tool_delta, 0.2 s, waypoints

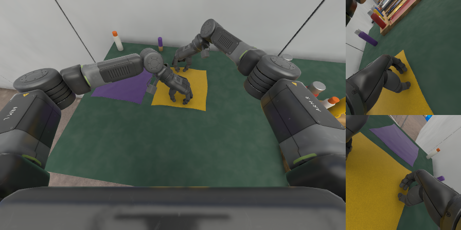R 47 500 534, -2 100 0, -99 -2 14, 16, tips 16 33 123, 23 65 125, 6 64 124, -9 40 59, -21 40 53. L 32 498 338, 1 100 0, -99 1 14, 31, tips 15 -22 125, 24 -68 125, 6 -69 125, -10 -40 66, -21 -39 59. Base. Head 0 57. Camera 1314, 0 88 47, 100 0 0

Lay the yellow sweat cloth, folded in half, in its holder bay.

R500500501501500500492t500506499i500496500m500497500r499501498l500500500 L500500503500500500481t500492499i500505500m500505500r500500500l500500500 B500501500
